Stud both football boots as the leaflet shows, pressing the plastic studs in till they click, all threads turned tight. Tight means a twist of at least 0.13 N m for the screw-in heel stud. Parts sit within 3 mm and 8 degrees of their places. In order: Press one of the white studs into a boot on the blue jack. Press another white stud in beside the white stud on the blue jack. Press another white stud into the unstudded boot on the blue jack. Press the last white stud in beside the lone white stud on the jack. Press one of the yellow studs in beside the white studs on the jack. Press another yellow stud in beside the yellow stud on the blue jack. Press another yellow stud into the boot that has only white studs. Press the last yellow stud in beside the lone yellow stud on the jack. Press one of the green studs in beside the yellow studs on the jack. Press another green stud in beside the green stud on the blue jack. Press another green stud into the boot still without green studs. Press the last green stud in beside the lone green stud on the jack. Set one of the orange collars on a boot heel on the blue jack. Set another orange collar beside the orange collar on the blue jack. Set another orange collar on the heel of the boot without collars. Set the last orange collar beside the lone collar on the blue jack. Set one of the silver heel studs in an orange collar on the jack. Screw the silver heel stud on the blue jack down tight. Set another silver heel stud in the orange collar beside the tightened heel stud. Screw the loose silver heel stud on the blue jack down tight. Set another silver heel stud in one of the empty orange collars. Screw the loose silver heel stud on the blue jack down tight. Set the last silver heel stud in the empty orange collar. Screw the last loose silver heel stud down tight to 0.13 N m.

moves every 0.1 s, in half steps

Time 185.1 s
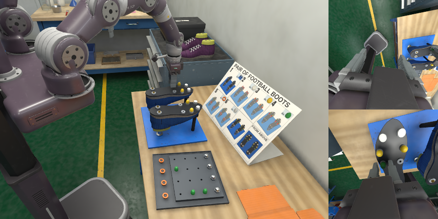C538 R514641476501600500519500402029e481534439 L428587496500600500599500485094e386484464

R498474496
R498462476
R501458454
R502470426
R502488404
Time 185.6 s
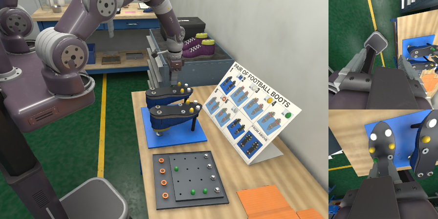C538 R514633467501600501519500402029e481524433 L428587496500600500599500485094e386484464

R503496394e519460454 Le500502502
R503498392
R503500392
R503498394
R501498394
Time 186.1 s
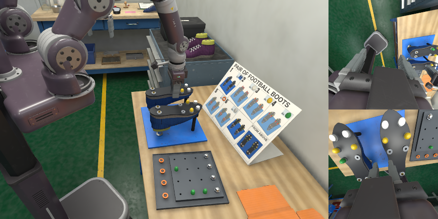C538 R515632439500600501519501402029e485514419 L428587496500600500599500485094e386484464

R503498392
R503500394
R501506394
R503516396
R503532398
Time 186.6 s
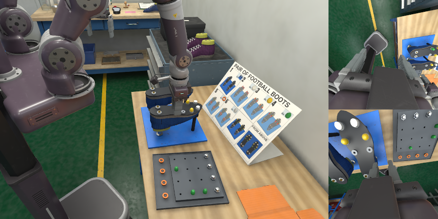C538 R515634411500600501519501402029e490512402 L428587496500600500599500485094e386484464

R502548408
R501562416
R502570424
R502574426
R500576426
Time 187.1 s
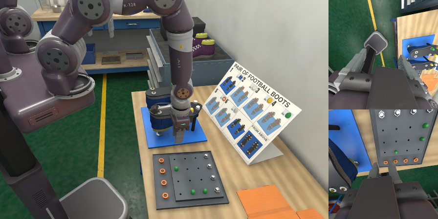C538 R516650389500600501519501402029e500525388 L428587496500600500599500485094e386484464

R499576428
R498574443
R496572459
R496556479
R497536494
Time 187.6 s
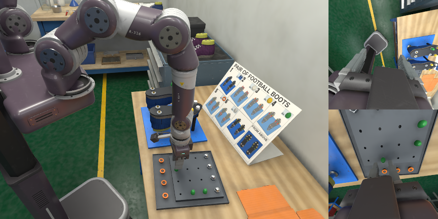C538 R516669376500600501519501402029e504543378 L428587496500600500599500485094e386484464

R496516500
hold
hold
hold
hold
hold
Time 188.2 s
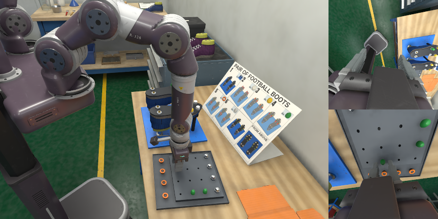C538 R516671376500600501519501402029e504545377 L428587496500600500599500485094e386484464

hold
R498498502
hold
hold
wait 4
R496508500
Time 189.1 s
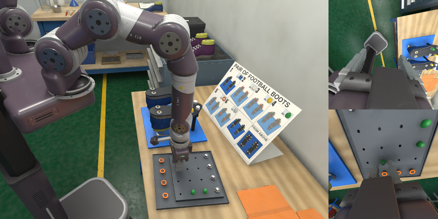C538 R516672376500600501519501402029e504545378 L428587496500600500599500485094e386484464

R496520502
R496524502
R498522500
R498512500
hold
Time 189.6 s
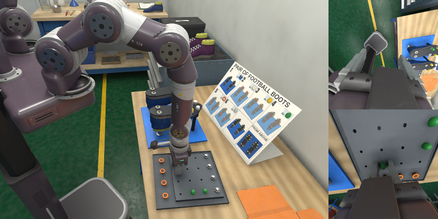C538 R516677377500600501519501402029e505551378 L428587496500600500599500485094e386484464

hold
R498498500500498500471
hold
hold
hold
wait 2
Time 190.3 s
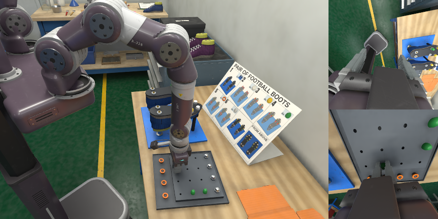C538 R516677377500600501520501402014e505551378 L428587496500600500599500485094e386484464

R496484500
R496468502
R495446508
R498426516
R498416534
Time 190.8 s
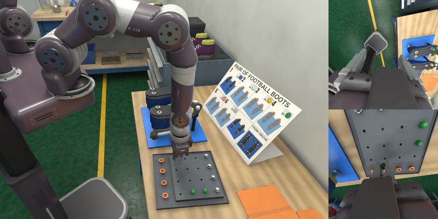C538 R516666378500600501520500402014e503540379 L428587496500600501599500485094e386484464

R496414554
R495416566
R497418570
R497416570
R497418572
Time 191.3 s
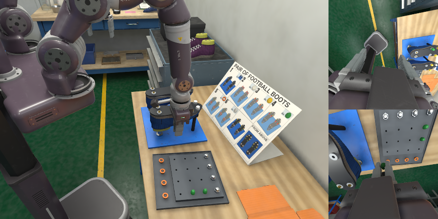C538 R516642397501600500520500402014e496520392 L428587496500600500599500485094e386484464

R496428580
R495440588
R496458596
R497474604
R497490606
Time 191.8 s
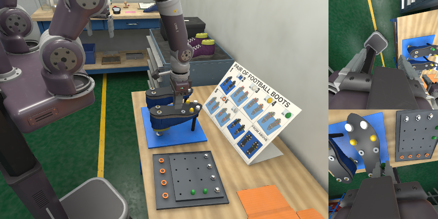C538 R516630422500600499520499402014e487511407 L428587496500600501599500485094e386484464

R497498606
R495500606
R497498608
R497500608
R495502606
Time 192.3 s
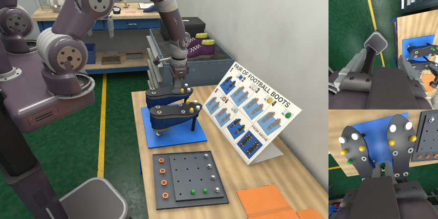C538 R517631447500600499520499402014e484517423 L428587496500600501599500485094e386484464

R496508596
R498514582
R497520550
R498524518
R500516502
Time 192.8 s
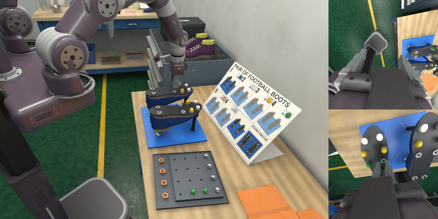C538 R516636464500600500520500402014e483525432 L428587496500600500599500485094e386484464

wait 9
R498498498
hold
hold
hold
hold
hold
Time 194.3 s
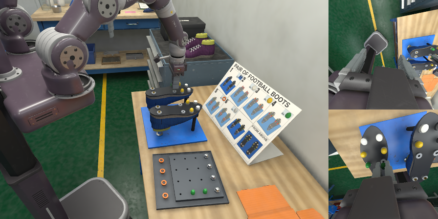C538 R517636464500600500520500402014e483526432 L428587496500600500599500485094e386484464

R496510498
R496520498
R498518500
R498512500
R498508500
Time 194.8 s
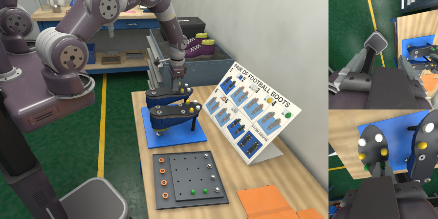C538 R516640464500600500520500402014e484529433 L428587496500600500599500485094e386484464

R498506498
hold
R498500498
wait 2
R498508498
R498514498
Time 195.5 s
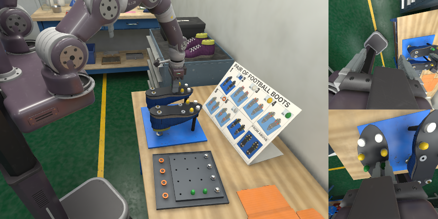C538 R516641464500600500520500402014e484529433 L428587496500600500599500485094e386484464

R498522498
R498526498
hold
hold
hold
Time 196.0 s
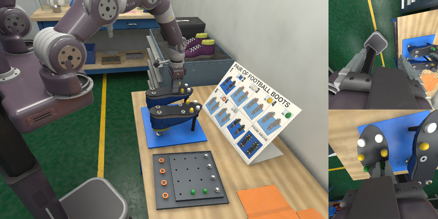C538 R516641464501600500520500402014e484530434 L427587496501600501599499485094e386484464

hold
R498508498
R498496498
R496492498
hold
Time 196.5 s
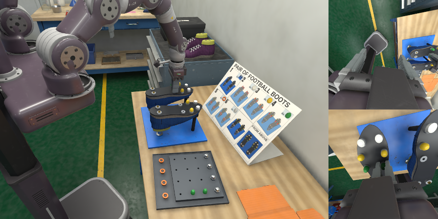C538 R516642464500600500520500402014e484530433 L428587496500600500599500485094e386484464

hold
hold
R498492498500500500515
hold
hold
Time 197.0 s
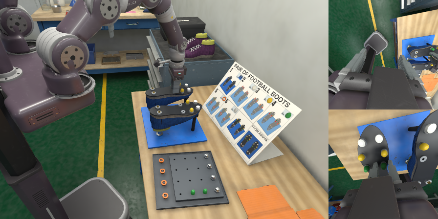C538 R517641464501600500520500402029e484529433 L428587496500600500599500485094e386484464

hold
R498498500
R498486500
R498472496
R501462474
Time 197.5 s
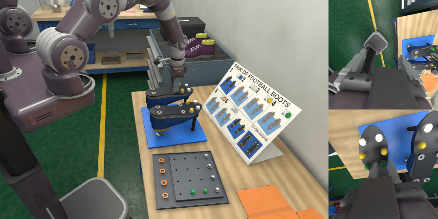C538 R516638464500600500520500402029e483527433 L428587496500600500599500485094e386484464

R506458446
R509472416
R513488397
R513498391
R516498389
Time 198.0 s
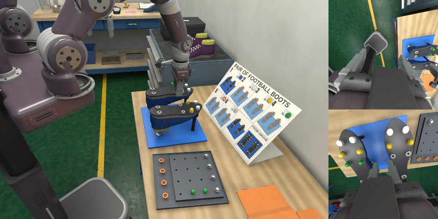C538 R519632442500600501520501402029e486517419 L428587496500600500599500485094e386484464

R514498389
R512498389
R512502389
R512510389
R513520391498502500500
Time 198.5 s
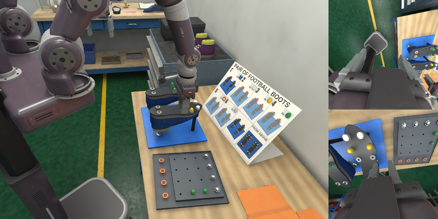C538 R522633413500600501520501402029e491514402 L428587496500600500599500485094e386484464

R513530393
R513542397
R512550403
R510554401
R510554403
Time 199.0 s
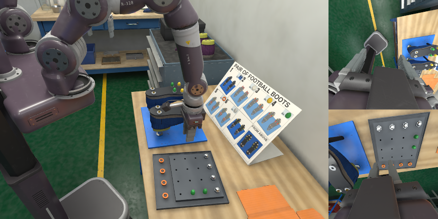C538 R526644386499600501519501402029e499522385 L428587496500600500599500485094e386484464

R510554403
R512554403
R512552405
R509552408
R506560420
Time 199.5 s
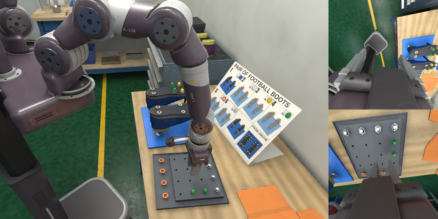C538 R529659360499600501519501402029e503537366 L428587496500600500599500485094e386484464

R504564438
R504552466
R501536488
R498518498
hold
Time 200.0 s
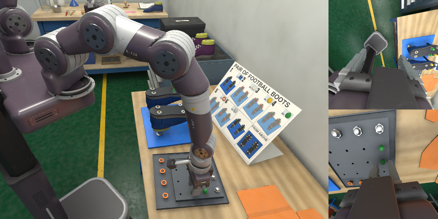C538 R530671352500600501519501402029e505549360 L428587496500600500599500485094e386484464

R496498500498500500500
hold
hold
hold
hold
R498498502
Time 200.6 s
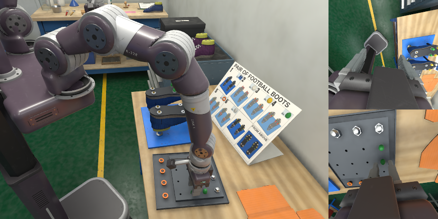C538 R530671352500600500519500402029e505549360 L428587496500600500599500485094e386484464

hold
hold
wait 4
R496510502
R496522502
R498526500
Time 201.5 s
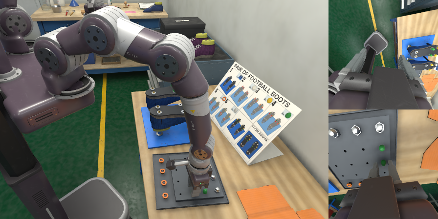C538 R530674352499600500519500402029e505552361 L428587496500600500599500485094e386484464

R498522500
R496512500
R498502500
hold
hold
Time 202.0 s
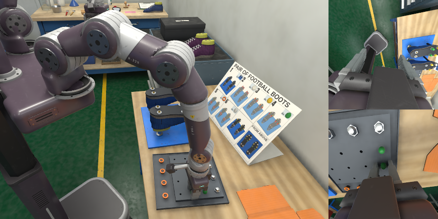C538 R530677352500600500519500402029e505555360 L428587496500600500599500485094e386484464

R498498500500500500471
hold
hold
hold
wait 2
R498484500
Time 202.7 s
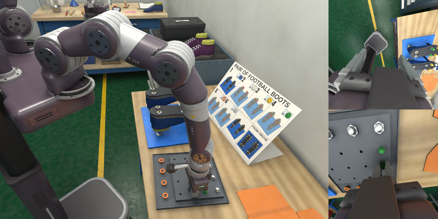C538 R530677352499600500519500402014e505555360 L428587496500600500599500485094e386484464

R498468502
R497444512
R493426527
R490422553e500424536 Le498500500
R488432577
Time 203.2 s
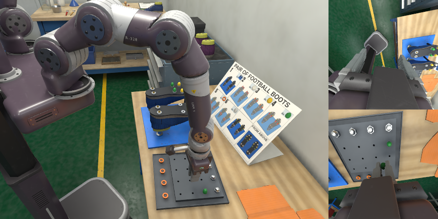C538 R529661360500600500519500402014e505540365 L428587496500600501599500485094e386484464

R487438589
R488440593
R488440593502500500500
R487440591
R487440591
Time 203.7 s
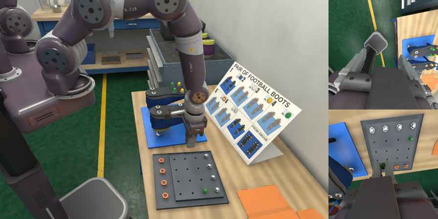C538 R527645385500600499519499402014e501524383 L428587496500600501599500485094e386484464

R486440593
R488442595
R486446597
R486458599
R485470605
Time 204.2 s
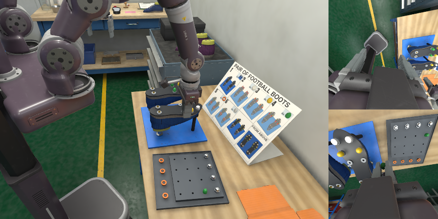C538 R524632410500600499519499402014e492514400 L428587496500600501599500485094e386484464

R487482609
R487492609
R488506599
R487516585
R493522552
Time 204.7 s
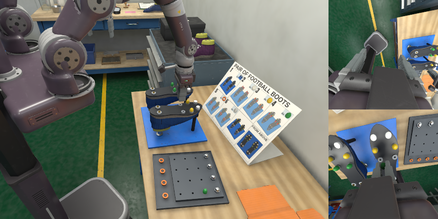C538 R522633436500600499519499402014e488517416 L428587496500600500599500485094e386484464

R496524520
R498516502
hold
hold
hold
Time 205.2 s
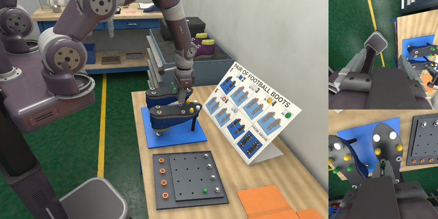C538 R522636437500600500519500402014e489519418 L428587496500600500599500485094e386484464

hold
hold
hold
R498498500
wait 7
R498498498
hold
hold
hold
hold
hold
hold
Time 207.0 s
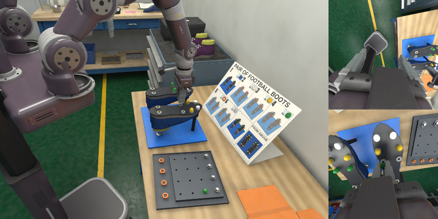C538 R522636437500600500519500402014e489520418 L428587496500600500599500485094e386484464

R496510500
R496520500
R496518500
R498512498
R498508498
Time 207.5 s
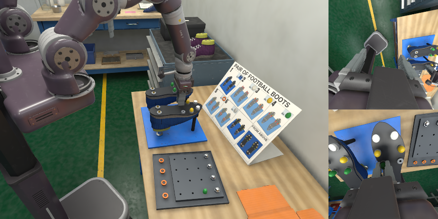C538 R521640437500600500519500402014e491522419 L428587496500600500599500485094e386484464

R498506500
hold
hold
hold
R498508498
R498514498
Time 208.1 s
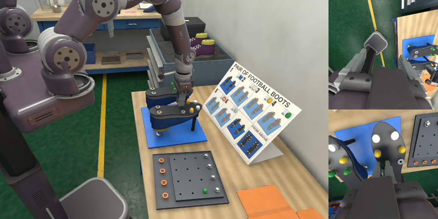C538 R521641437500600500519500402014e491523419 L428587496500600500599500485094e386484464

R498522498
R498526498
R496526498
hold
R496524498500500502500
hold
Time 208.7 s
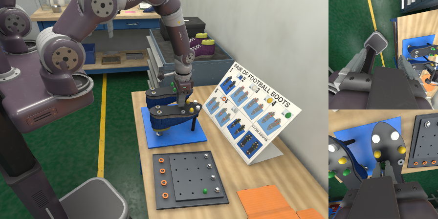C538 R521642437501600500520500402014e491524419 L427587496501600500599499485094e386484464

hold
R496508498
R496496498
R496494498
hold
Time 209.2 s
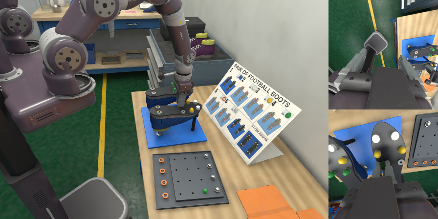C538 R521642437500600500520500402014e491523419 L428587496500600500599500485094e386484464

hold
hold
R496492500500500500515
hold
hold
